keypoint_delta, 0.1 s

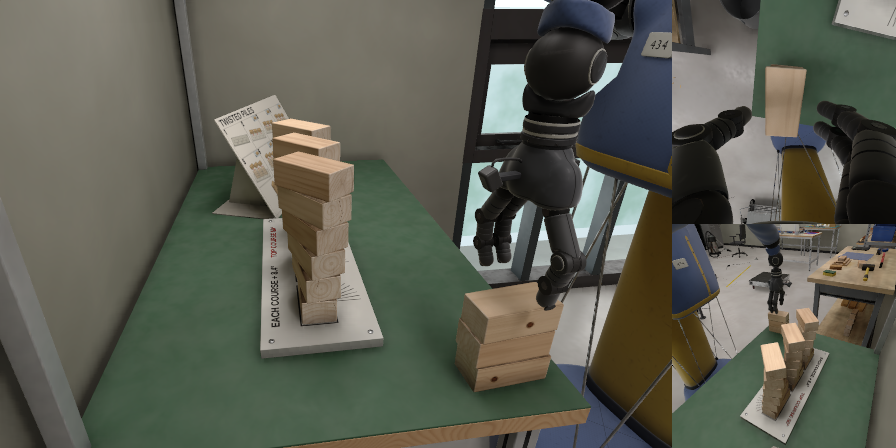R 250 304 493, 1 100 1, -27 0 96, 85, tips 0 -55 177, 15 53 178, -15 53 178. Base. Camera 486, 0 43 90, 100 0 0

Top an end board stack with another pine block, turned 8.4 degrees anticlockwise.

R500506500498500507502500493t500505500i500495500m500495500
